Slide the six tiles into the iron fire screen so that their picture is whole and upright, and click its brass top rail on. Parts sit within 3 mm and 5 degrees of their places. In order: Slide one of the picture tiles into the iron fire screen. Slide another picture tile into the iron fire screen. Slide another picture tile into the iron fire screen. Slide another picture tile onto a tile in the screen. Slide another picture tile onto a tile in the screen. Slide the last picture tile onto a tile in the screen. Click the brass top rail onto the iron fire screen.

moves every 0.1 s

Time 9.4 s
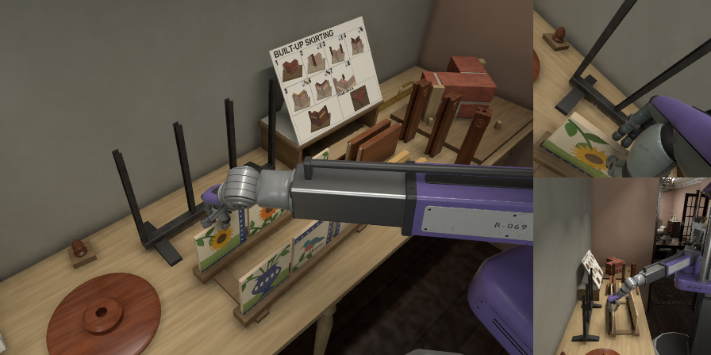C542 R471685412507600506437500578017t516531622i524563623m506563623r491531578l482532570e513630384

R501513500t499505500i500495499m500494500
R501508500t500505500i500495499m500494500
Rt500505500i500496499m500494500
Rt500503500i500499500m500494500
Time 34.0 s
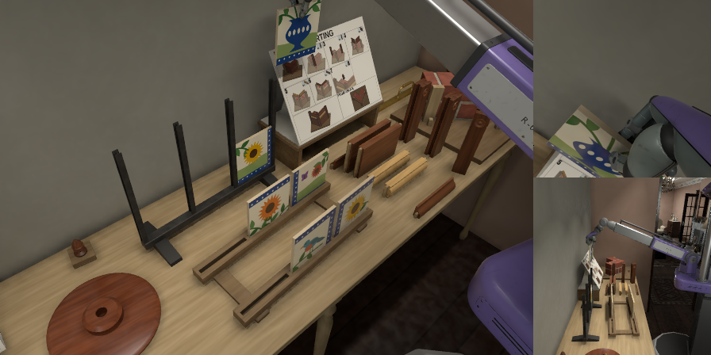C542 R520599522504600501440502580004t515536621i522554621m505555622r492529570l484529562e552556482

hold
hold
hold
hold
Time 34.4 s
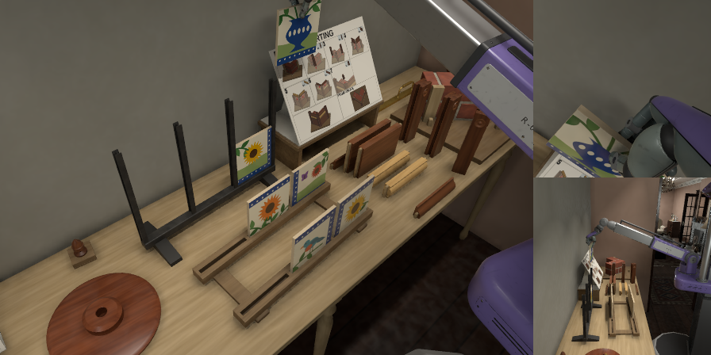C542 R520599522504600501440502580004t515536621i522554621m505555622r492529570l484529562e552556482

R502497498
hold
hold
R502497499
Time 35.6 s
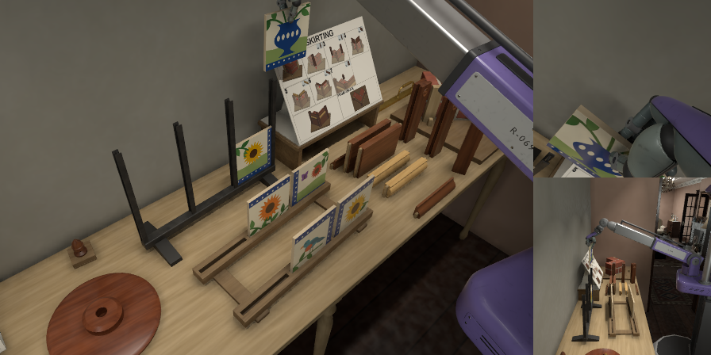C542 R510598512504600501440502580004t515536621i522554621m505555622r492529570l484529562e544556473

B482548500
B481552500
B480556501
B479558501
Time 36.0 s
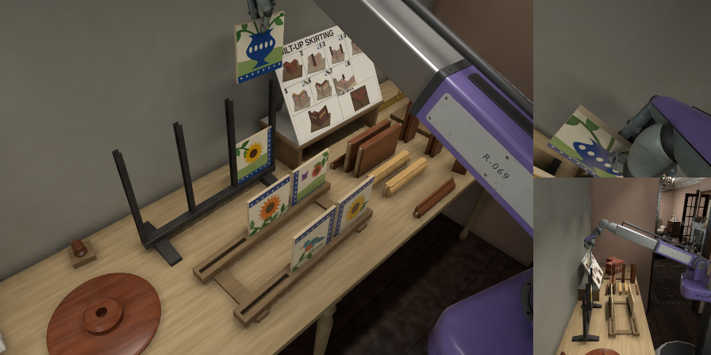C542 R492598494504600501439502580004t515536621i522554621m505555622r492529570l484529562e527556457

B479558501
B479558501
B480555501
B482551501
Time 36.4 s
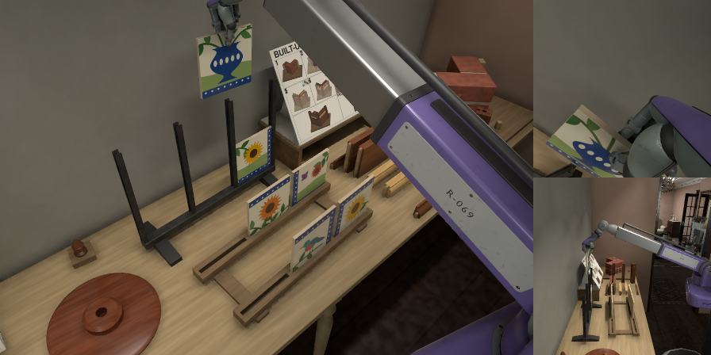C542 R472598476504600501439502579004t515536621i522554621m505555622r492529570l484529562e507556438

B484546500
B485540500
B488533501
B491524501
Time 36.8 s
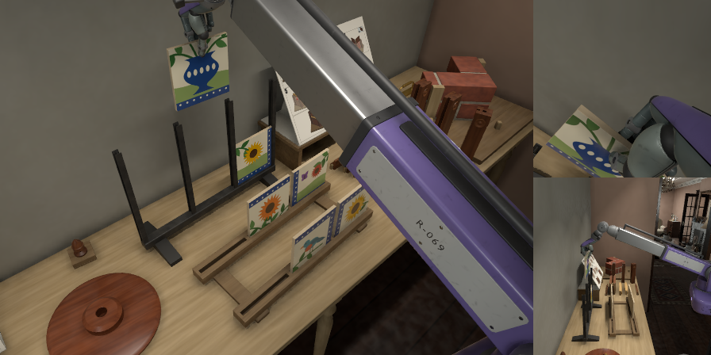C542 R459598463504600501439502579004t515536621i522554621m505555622r492529570l484529562e493556425

B495515500
hold
hold
hold
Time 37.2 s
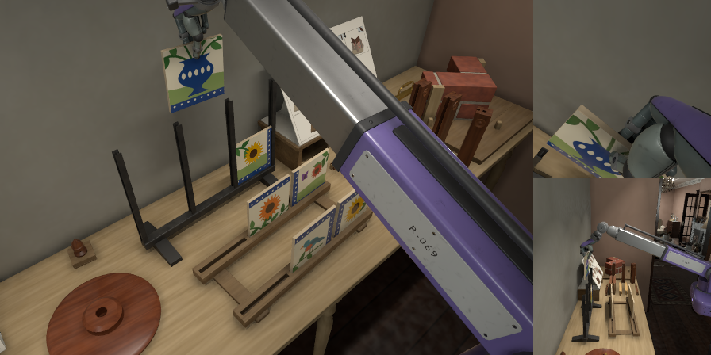C542 R458599462504600501439502579004t515536621i522554621m505555622r492529570l484529562e491556423

R500497498
hold
hold
hold
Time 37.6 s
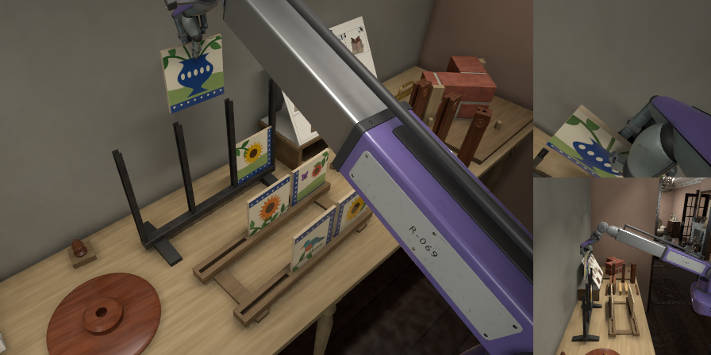C542 R458598462504600501439502579004t515536621i522554621m505555622r492529570l484529562e490556422

R502499499
R502501499
R501501499
R501501500
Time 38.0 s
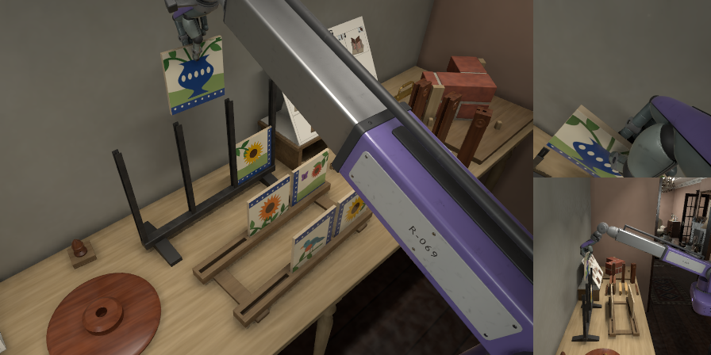C542 R458600462504600501439502579004t515536621i522554621m505555622r492529570l484529562e490556422

hold
hold
R502497499
hold
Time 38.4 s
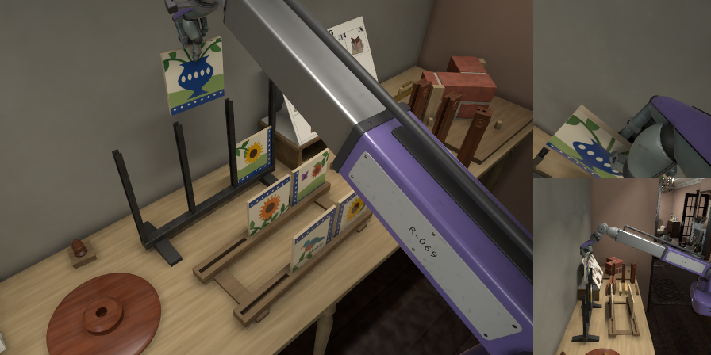C542 R458600462504600501439502579004t515536621i522554621m505555622r492529570l484529562e490557422

hold
R503498500
R505499500499499501500
R506500501498498501500
R507501501498497501500
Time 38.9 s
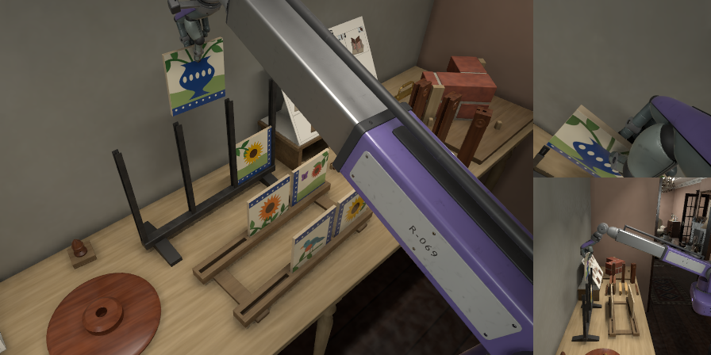C542 R459601462503600500438502579004t515536621i522554621m505555622r492529570l484529562e492557423

R507501501498497501500
R507500501498497501500
R506500501498498501500
R505501501
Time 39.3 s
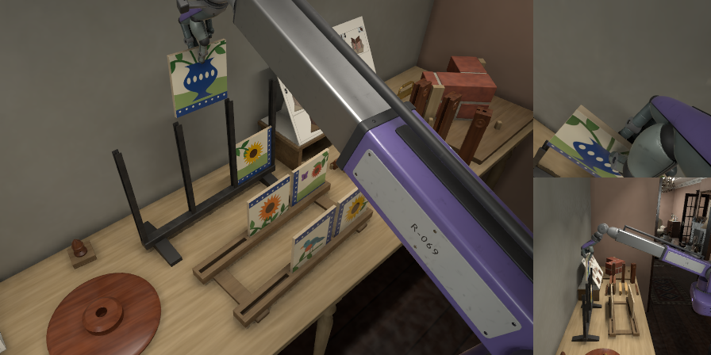C542 R460602463502600497435503576004t515536621i522554621m505555622r492529570l484529562e494558425

R503503500
R502503499
R502504499
R502503500
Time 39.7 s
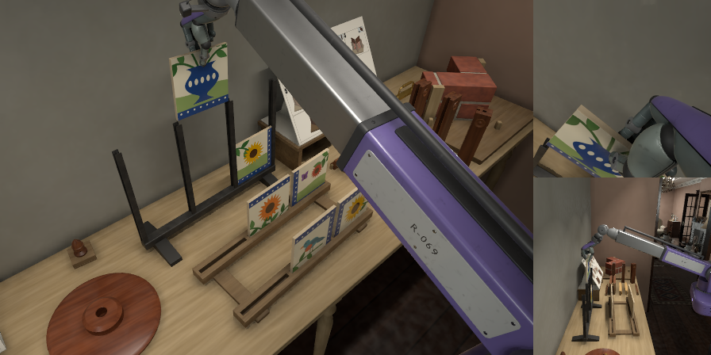C542 R461604463502600497435504576004t515536621i522554621m505555622r492529570l484529562e495560426

R503503501
R503503500501500499500
R502503499
R500503498501500499500
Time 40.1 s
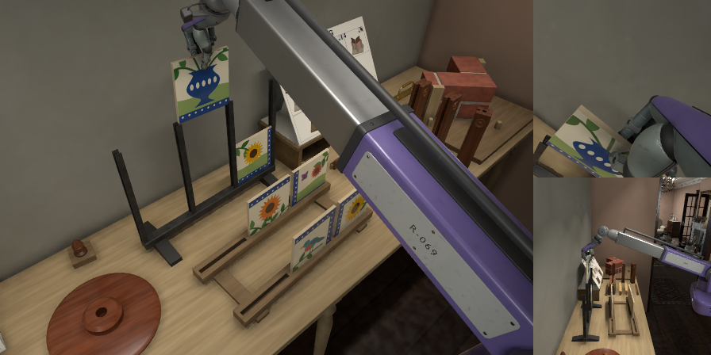C542 R461606463503600498435504576004t515536621i522554621m505555622r492529570l484529562e495562426

R499503498501500499500
R499502497502500498500
R499502497
R499503497501500499500
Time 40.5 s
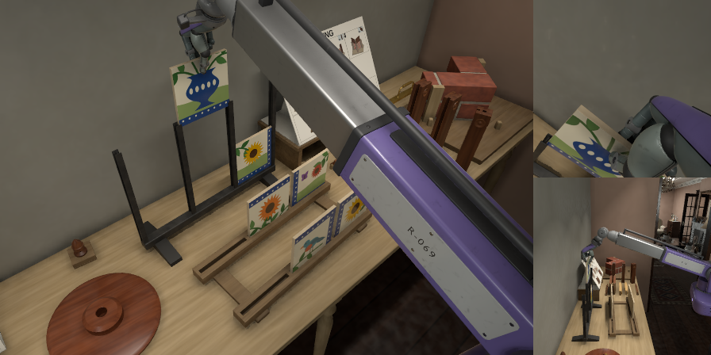C542 R460608462505600500435504576004t515536621i522554621m505555622r492529570l484529562e493564424

R500503497501500499500
hold
hold
hold
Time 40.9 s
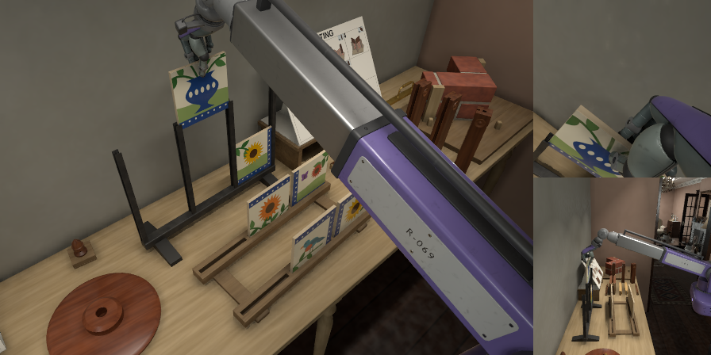C542 R460610462506600501435504576004t515536621i522554621m505555622r492529570l484529562e492565423

R502504500
R501513500
R501525500
R501534499
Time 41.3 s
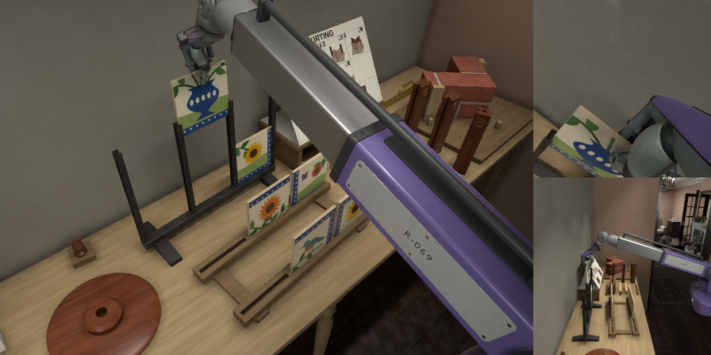C542 R460617462506600501435504576004t515536621i522554621m505555622r492529570l484529562e492570423

R502544499
R502551499
R502555499
R502555499
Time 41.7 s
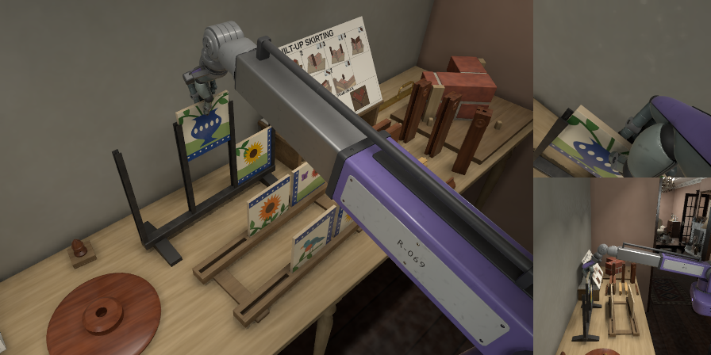C542 R460639462506600500435504576004t515536621i522554621m505555622r492529570l484529562e493588423

R501555500
R501555500
R501554499
R502552499
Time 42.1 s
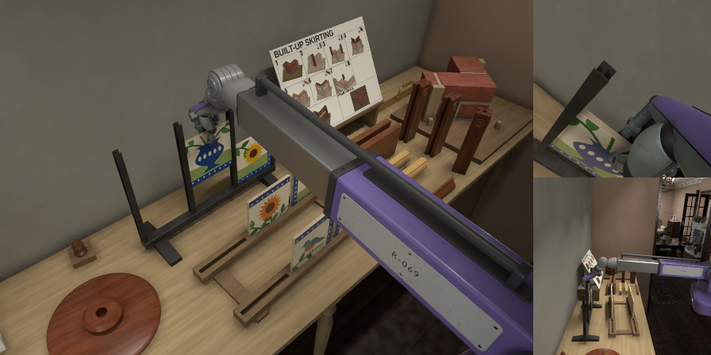C542 R460661462506600500435504576004t515536621i522554621m505555622r492529570l484529562e493607423

R502548499
R502541499
R501532499
R501524500
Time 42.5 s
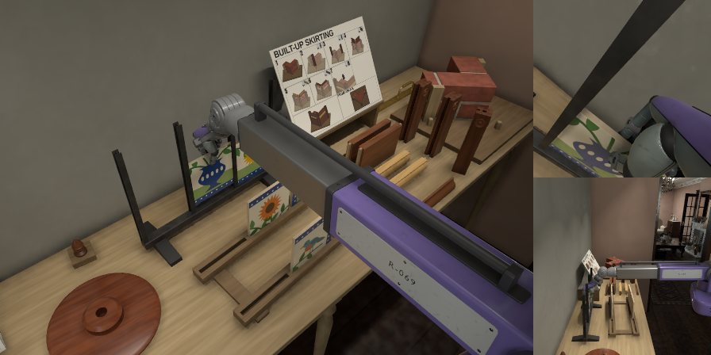C542 R460678462506600500435504576004t515536621i522554621m505555622r492529570l484529562e493623423

R501516500
R501509499
R501503499
hold
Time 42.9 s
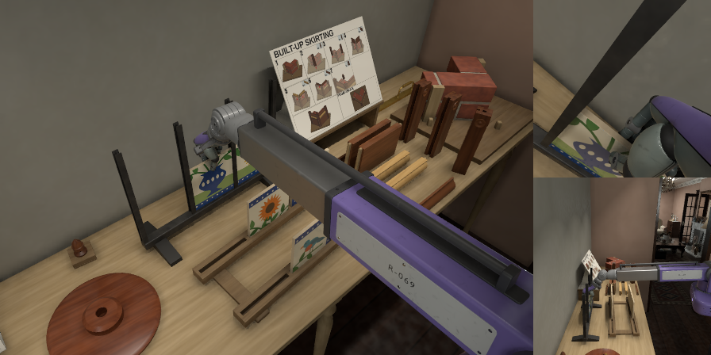C542 R460682462506600501435504576004t515536622i523554621m506555622r492529570l483529562e493628423

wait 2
R502499500t503520492i499490497m500491496r500500498l500500502
R502498500t501507498i500497499m500497499r500500499l500500501
Rt500499500i500501500m500501500r499500500l501500500
Rr499500500l501500500
R501498499t500500499i499501500r500500499
R501497499t500500499i500501500m500501499r500500499
R501491499t500498500i500503501m500503500
R501483499t500494500i500508501m500508500r500501502l500501502
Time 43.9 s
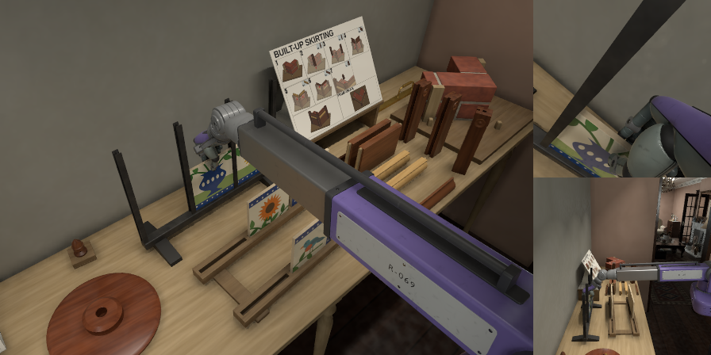C542 R460681462506600501435504576009t515533621i522557622m506558622r492529570l484529562e492627423

R502472499t500491500i501511501m500511501r500501503l500501504
R502462499t500491500i501513501m500512501r499502505l499503506
R501451500r499501503l499502505
R501444500m501504500r500501503l499502504
